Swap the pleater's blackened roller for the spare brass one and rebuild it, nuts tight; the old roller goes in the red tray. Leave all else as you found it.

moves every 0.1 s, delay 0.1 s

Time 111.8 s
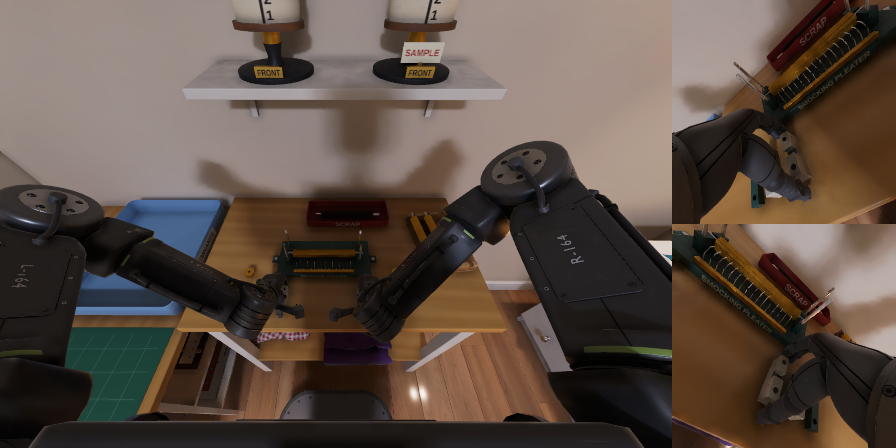C549 R521640304500600501509499600074t513496605i520583606m505582605r491534556l482533550e570548305 L467640305500600500509500400074t513504604i520418606m505417606r492466556l482467550e406556293 E500549

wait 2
L500500500
hold
R500500500 L499500500
hold
L500499499
hold
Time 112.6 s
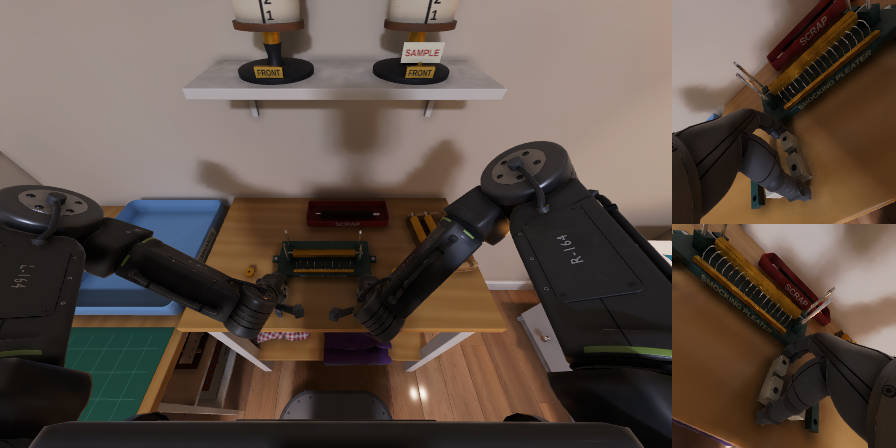C549 R520640304500600501509499600074t513496605i520583606m505582605r491534556l482533550e570549305 L467640305500600500509500400074t513504604i520418606m505417606r492466556l482467550e406556292 E500549

hold
Rt500505500i500495500m500494500 Lt500495500i500504500m500505500
Rt500510500i500490500m500490500 Li500509500m500510500
Rt500514501i499494501m500493500r500500499l500500499 Lt500495500i500509500m500506500
Rt500500499i500501500m500499500r501500500l501500500 Lt500495500i500502499m500505500
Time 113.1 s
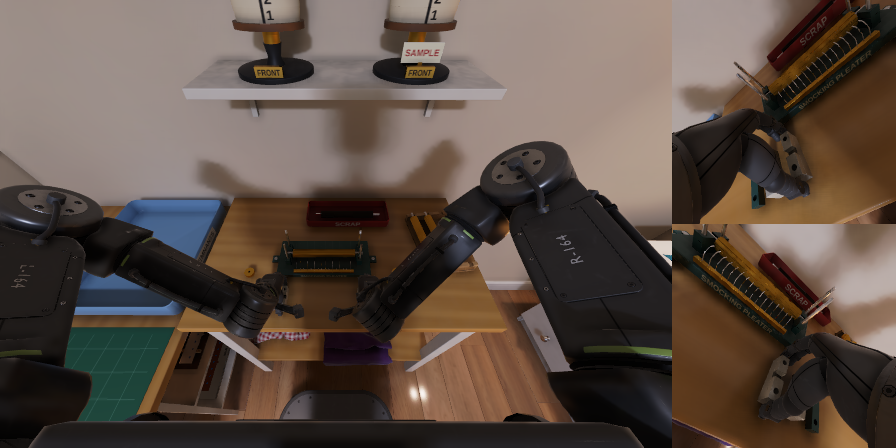C549 R520640304500600501509499600060t513503605i520576606m505575605r491534556l482533550e570549305 L467640305500600500509500400063t513500604i520424606m505424606r492466556l482467550e406556292 E500549

Rt500502500i500499500m500498500 Lt500495500i500502500
Rt501524497i499486499m500487498r500500499l500500499 Lt500484500i499505500m500508499r500500499
Rt504546487i498475497m500476494r500500497l500500498 Lt502465494i498517499m500517496r500500497l501499498
Rt505549481i498471496m499477493 Lt504457488i498524497m499521494
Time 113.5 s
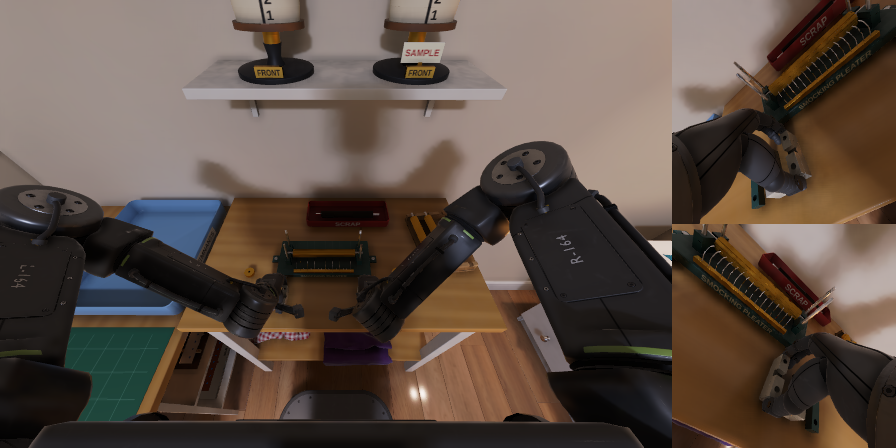C549 R520640304500600501509499600049t512510605i520577605m505566604r492534555l482533549e570549305 L467640305500600500509500400052t512493605i520425606m505431605r492466555l482467550e406556292 E500549

R500494499t505536488i498474498m500490497r500500497l501500498 L500494499t504469493i499520498m499511497
R500485499t506530490i497468497m500497501l501500498 L500485499t504479495m500502500r499500498l500500498e498489499
R500472502t506520495i496472499m500506504r500500498 L500473502t504490498i497520499m500494503r499500498e495479498
R500459508t505512497i496476499m500509504r500500498l500500498 L501460507t504494499i497517500m501493503r500500498l500500498
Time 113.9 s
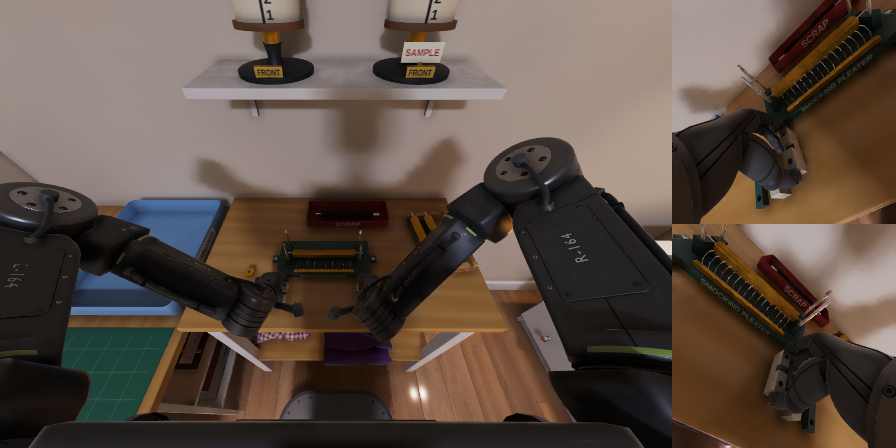C549 R520636304500600501509499600038t511516604i522581605m505552601r492533551l483533547e571545305 L467636305500600500509500400043t511488604i521422605m505444602r491466552l482467547e405553292 E500549

R501450515t505505499i497481500m500510503r500500498e515455489 L501450515t504495500i498514500m500493502r500500498l500500498e490461492
R501444523t504504499i498484500m500507501r500500498l500500498e518449485 L501444521t503495500i499511500m500495501r500500498e490457488
R501444531t502505500i499487501m500505501e519450481 L501443529t501495500m500496501r500499498l500499498e492457487
R501447537500501500500t501505500r499501499l500501499 L501446535t500495500i499508500m500497501r500499499l500499499e494461487
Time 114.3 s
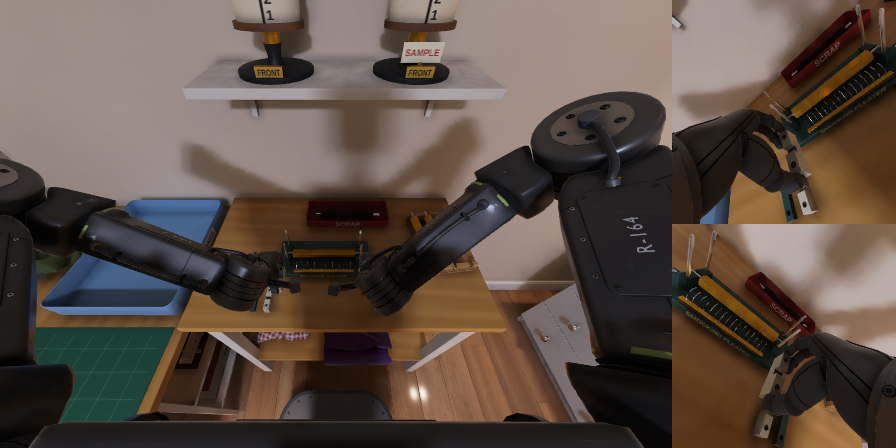C549 R521620310500600501509499600048t514509604i520577605m505562604r492533549l482533545e576533302 L467620311500600500509500400050t514493605i520425605m505437604r492466550l482466545e403543290 E500549

R501458545i499491500m500503501r499502500l500501500 L501458544t500496500m500497500r500499501l500500501e500471492
R501474554t500506500r500501501l500501501 L501474553i499506500m500498500r500500502e506483500
R501491554r500500502l500500502 L501490553t500496500r500500502l501501502e509495506
R501503545i500493500r500500503l500499502e501512504 L501502544501499500500r500501502l501500502e511502510
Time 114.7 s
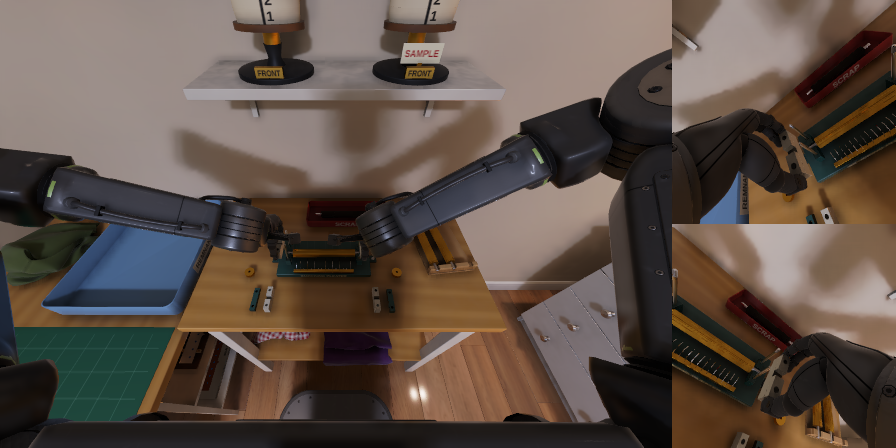C549 R521608327500600500510500600051t514506605i520574605m505565605r492534549l482534545e581521297 L467607327500600499509499400052t513494605i520426605m505434605r492465550l482466546e402532287 E500549

R501507529t500506500i500494500l500499502e501517506 L500507529m500499500r500501502
R501505514m500501500r500500502
Rl501500501 Lt500496500r500500501l500501501
Rr500500501l501500501 L500500499r500500501
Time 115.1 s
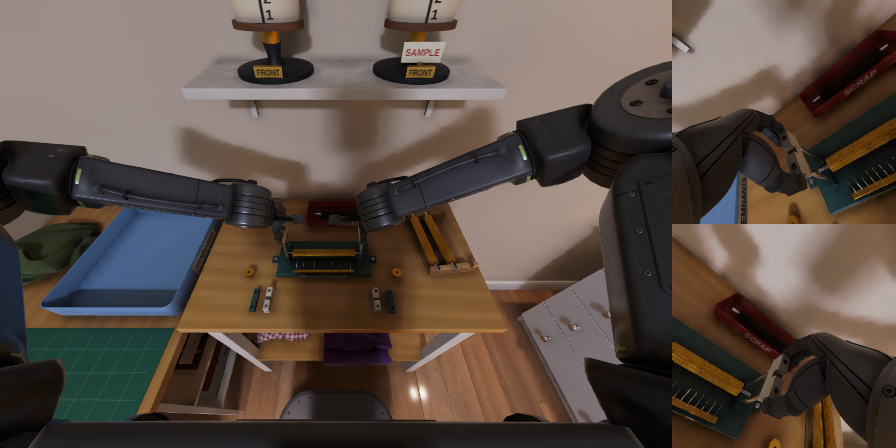C549 R521609336500600500510500600051t513506605i520574605m505565605r492534552l482533547e581525297 L467609336500600500509500400053t513495605i520426605m505433605r492466552l482466547e405532288 E500549

Rt500506500r500500501
Rl500500501 Lr500500501l500500501
Rr500500501
hold
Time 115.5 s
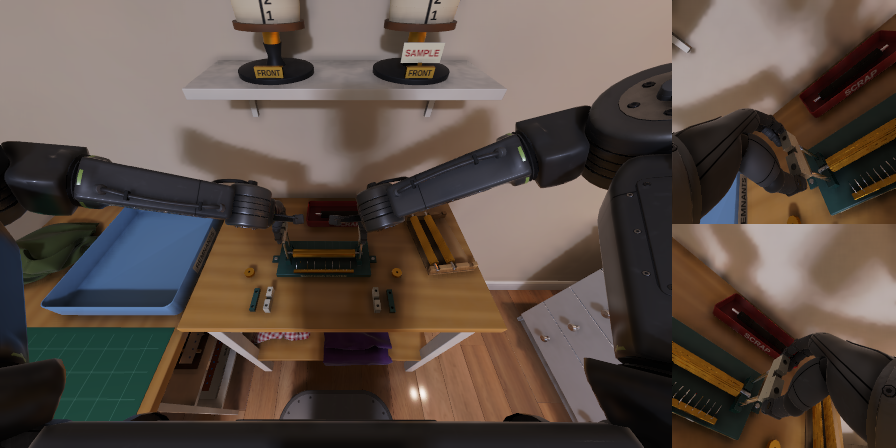C549 R521609337500600501510499600052t513506605i520574605m505566605r492534553l482533548e581525298 L467609337500600500510500400053t513495604i520426605m505433605r492466553l482467548e405532289 E500549

hold
R500501498 L501501498
R500504497499500499500 L501504498499500500500
R500507497 L501507498i500505500
R500509498 L501509499
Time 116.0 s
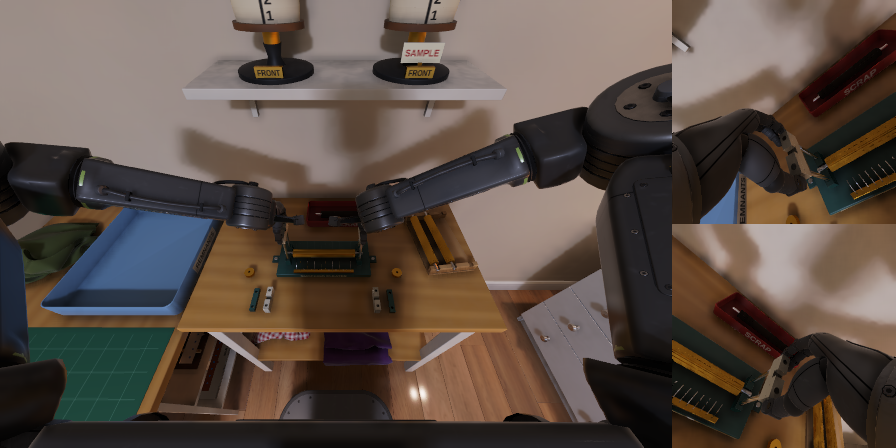C549 R521610336501600500510500600052t512506605i520574605m505566605r492534554l482533549e581526298 L467610337500600500510500400053t513495604i520426605m505433605r492466554l482467549e405533289 E500549

R500509499 L501510499
R500509499 L500510499
R500509499 L500510499
R500509499 L500509498
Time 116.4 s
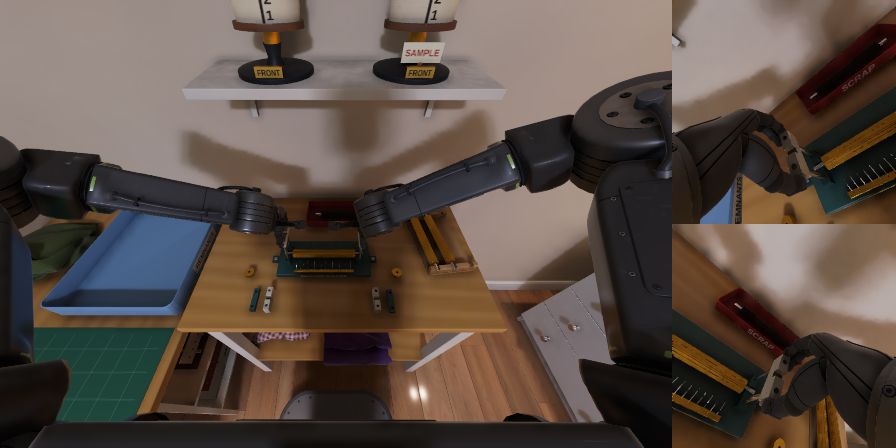C549 R521614336501600500510500600052t512506605i520574605m505566605r492534554l482533549e580528299 L468614336500600499510499400053t512495604i520426605m505433605r492466554l482467549e406535290 E500549

R501506499 L501506499
hold
hold
hold
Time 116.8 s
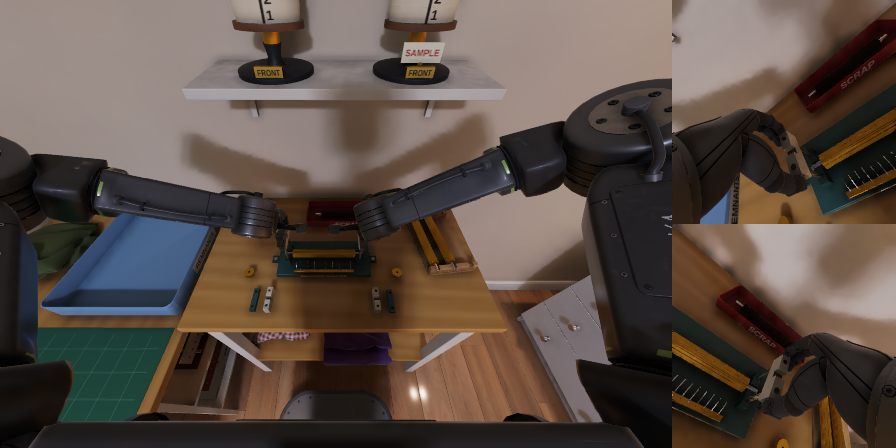C549 R521616336501600500510500600052t512506605i520574605m505566605r492534554l482533549e580530299 L468616337500600499510499400053t512495604i520426605m505433605r492466554l482467549e406537291 E500549

R500507499 L500507498
R500515499 L500514498
R500522499e500526506 L500522499
R500525499 L501525499e500524504
R500525498 L501525499
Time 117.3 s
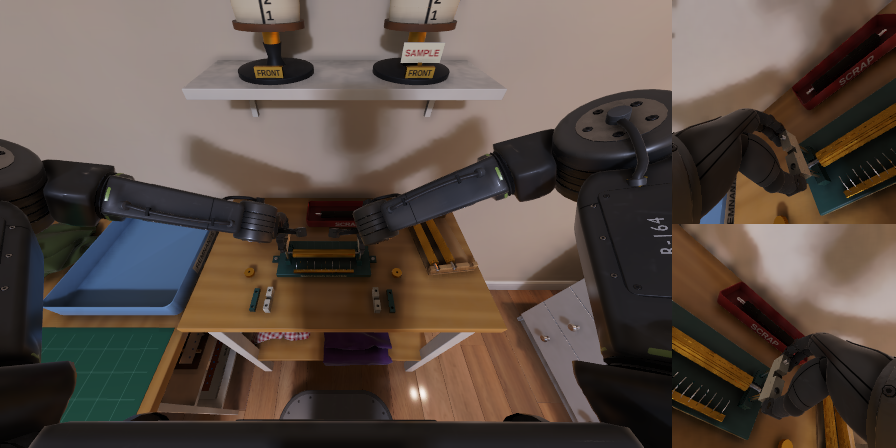C549 R521620336501600499510500600052t512506605i520574605m505566605r492534554l482533549e580533301 L468620336500600499510499400053t512495604i520426605m505433605r492466554l482467549e406539292 E500549

R501522498 L500522499
R500517498 L500517499
R500513499 L500513499
R500508499
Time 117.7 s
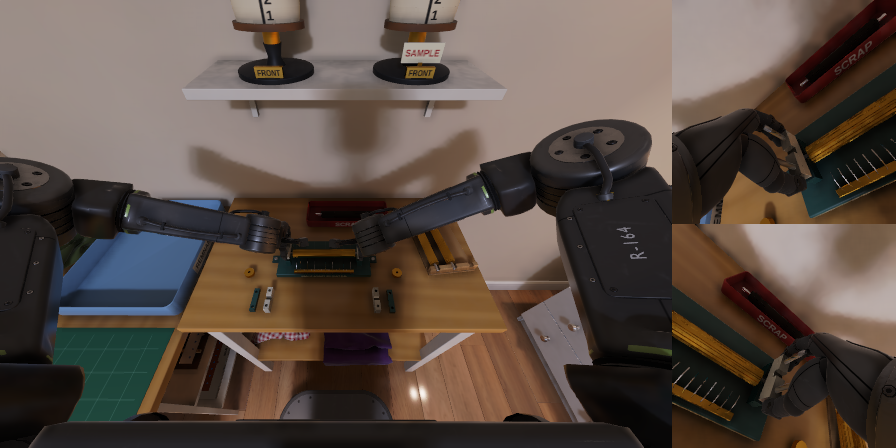C549 R521628336501600499510500600052t512506605i520575605m505566605r492534554l482533549e580541302 L468628336500600499510499400053t512495604i520426605m505433605r492466554l482467549e407547293 E500549

hold
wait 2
R501499498t501504500i500496500 Lt501497500i500504500
R501498498t500501500i500498500 L501498499t500499500i500501500
R500496498t500499500i500501500 L501496498t500501500i500499500
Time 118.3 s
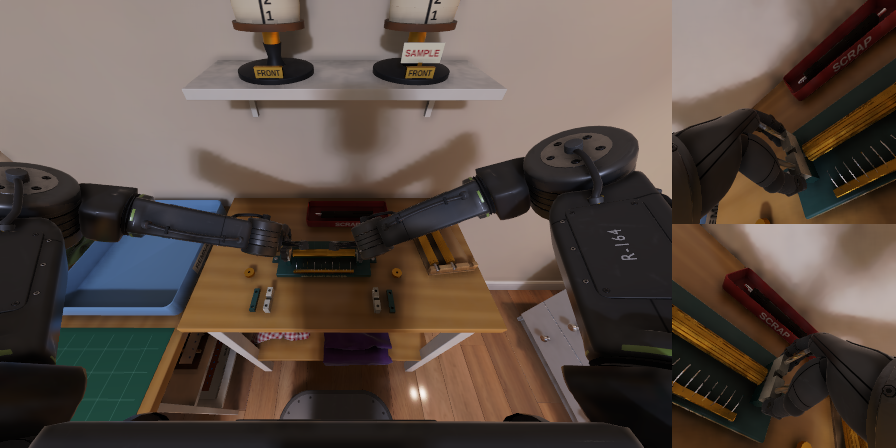C549 R521630336501600499510501600052t512506605i520575605m505566605r492534554l482533549e579542302 L468630336500600499510499400053t512495604i520426605m505433605r492466554l482467549e407548293 E500549

R500492498t500499500i500501500m500502500 L501492498t500501500i500499500m500498500
R501485499t500498500i500502500m500503500 L500485498t500502500i500498500m500497500
R501476499t500497500i500502500m500503500 L500477499t500503500i500497500m500497500
R501466499t500494500i500505500m500507500e505476494 L500466499t500506500i500495500m500493500e495479494
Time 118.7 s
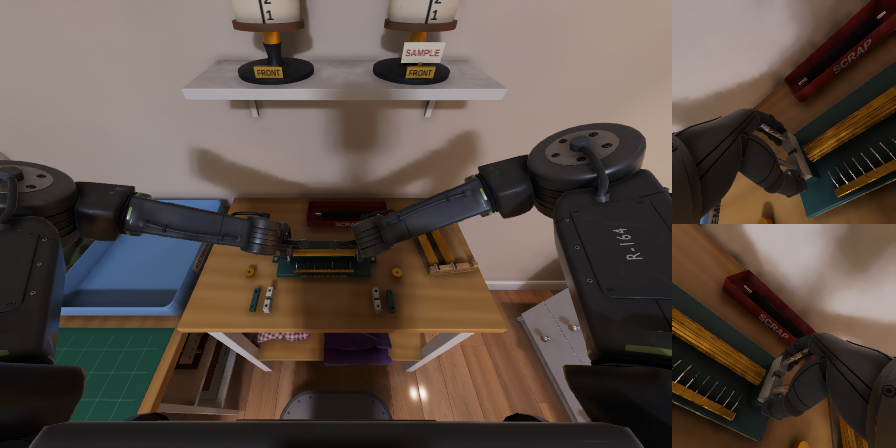C549 R521628336501600499510500600055t512505605i520577605m505567605r492534554l482533549e580541302 L468628336500600499510499400056t512496604i520424605m505431605r492466554l482467549e406547292 E500549

R500458499t500491500i500508500m500514500r500500501l500500501e505471492 L500458499t500508500i500493500m500488500r500500501l500500501e495474493
R500460499t500494500i500505500e505473492 L500460499t500505500i500495500m500489500e495476492
R500467499i500501500 L501468499i500498500r500500501e496482494
R501481499r500500501 L501480499t501500500
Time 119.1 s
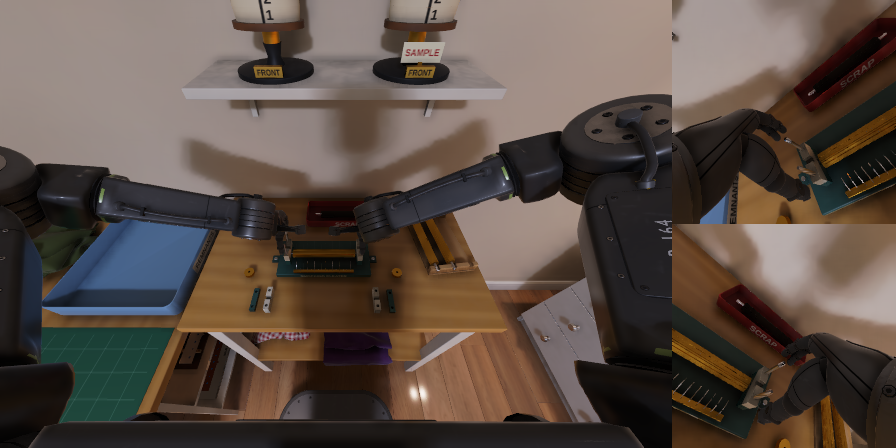C549 R521615336501600500510500600073t512496605i520584605m505580605r492534554l482533549e582532299 L467615336500600499510499400073t512504604i520417605m505420605r492466554l482467549e404539290 E500549

R500491500i500499500 Lr500500501
hold
hold
Rt501500500l500500501
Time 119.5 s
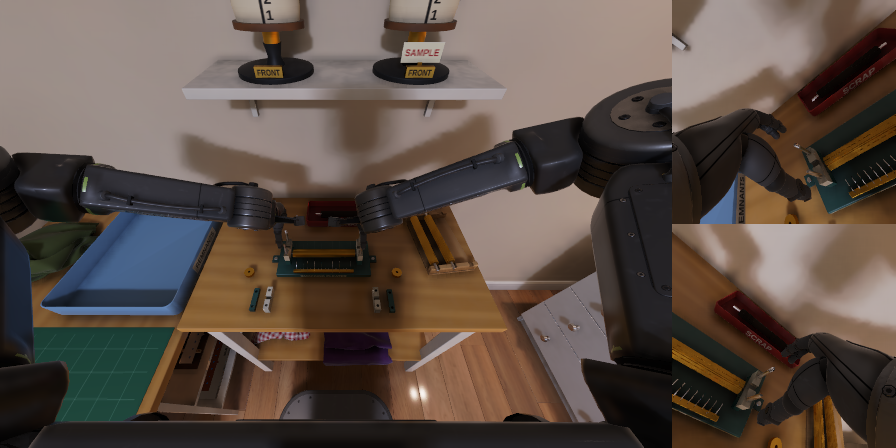C549 R521610336501600499510500600074t512496605i520583605m505582605r492534555l482533549e583529298 L468610336500600499510499400074t513504604i520417605m505418605r492466555l482467550e404536289 E500549

hold
R505499499500503500500t500505500i500493500m500494500 L500500497
R511499501500507500500t500511500i500488500m500489500 L499500495
R520499504501512500500t500511500i500487500m500488500 L498500491
R529500506501517500500t500511500i500488500m500488500 L497499487
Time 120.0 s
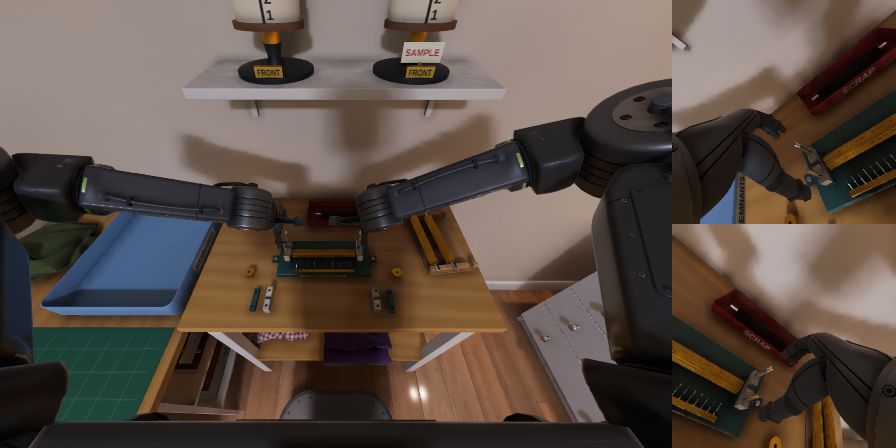C549 R522610337501600499513500599063t513501605i520576605m505577605r492534555l482533550e583529298 L467610336500600499510499400074t513504604i520417605m505418605r492466556l482467550e404536289 E500549

R535500508500520500500t500510500i500494500m500495500 L495499483500501500500
R538501508500522500500t500503500i500495500m500495500e512502495 L494499480
R538502509500522500500t500503500e511502495 L493500477
R537504508500522500500t500503499i500497500e510503496 L492501473
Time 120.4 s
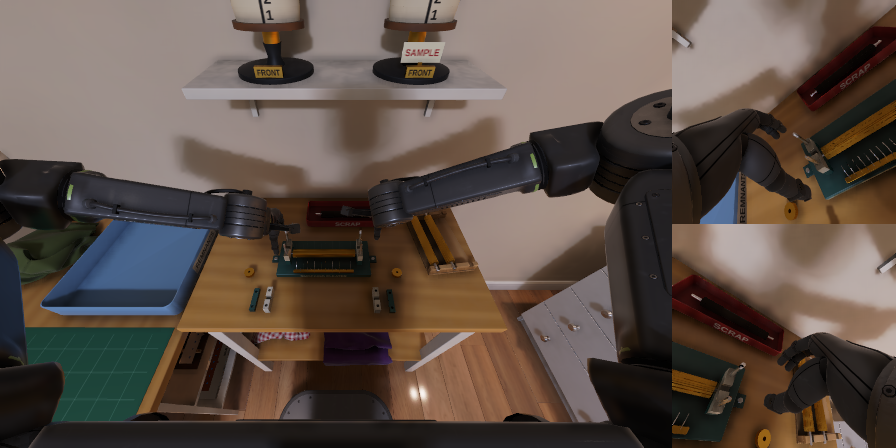C549 R533610339501600500534500594041t513513605i520565605m505566605r492534555l482533550e588530296 L466610331500600499509499400074t513504604i520417605m505418605r492466556l482467550e400537287 E500549

R537506508500522500500t501518497i499491499m500492498r500500498l501500498e509506497 L492504471
R536508508500522500500t500502500i500499500m500499500r500499500l501500500e507505498 L492506471
R536511508500522499500t500497500i500503500e501501500 L492511472500500500500
R536512508501523499500r500500501l500500501e499501501 L492515474
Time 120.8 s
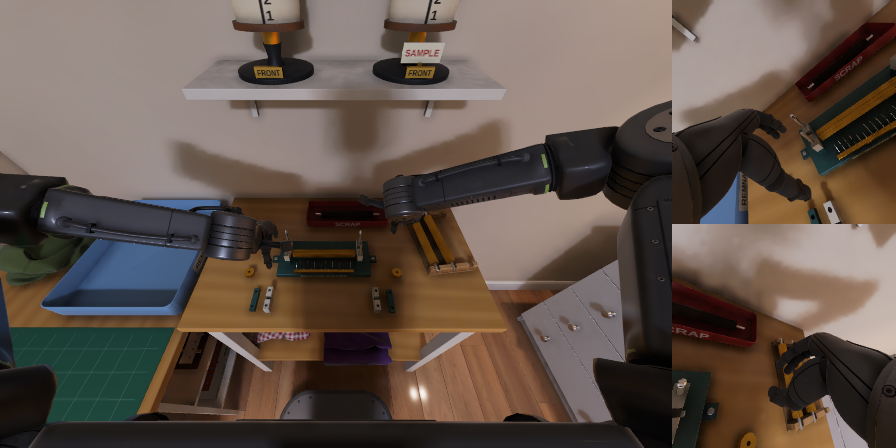C549 R546613343500600499558501581024t513523603i520559605m505560604r492534554l482533549e592531295 L463612322500600500509500400074t513504604i520417605m505417605r492466556l482467550e396538283 E500549

R536512508501523499500e500504501 L493519477
R536513508501523500500e502509501 L494522479
R536513508500522500500 L495524481
R535514508500522500500 L496524482
